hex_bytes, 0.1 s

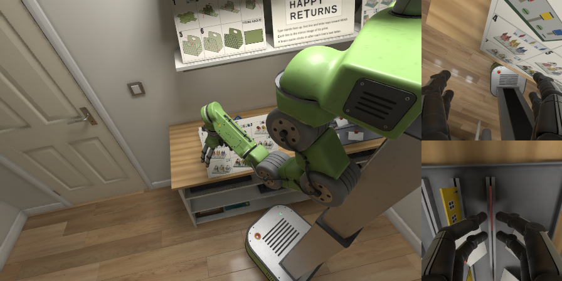R 855 883 919, 0 100 0, 17 0 -99, 13, tips 18 -14 146, 18 14 146, -18 15 147, -18 -15 146. L -39 713 576, 0 100 0, 79 0 61, 126, tips 18 74 147, 18 -74 147, -18 -74 147, -18 74 147. Base. Camera 932, -7 73 68, 100 10 0

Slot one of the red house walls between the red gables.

7FD7FF82A800800800F5480080D8008007F18008007F080080080D800804800802800800800000800800800800800800800800800800800800800800800
